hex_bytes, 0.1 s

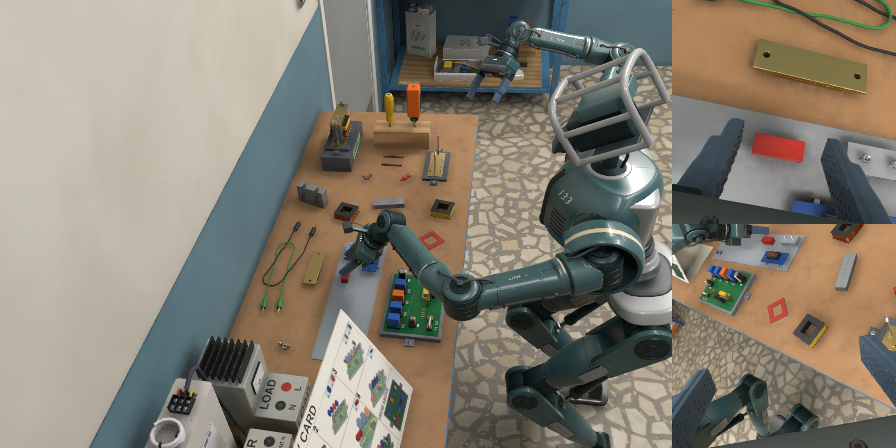R 318 1056 1663, -55 62 -57, -46 34 82, 110. L -110 1295 1265, -62 77 14, 22 0 98, 60. Base. Camera 1357, -7 67 74, 99 11 0

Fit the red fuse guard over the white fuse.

8008008008008008000007E480683180080080073E800800800
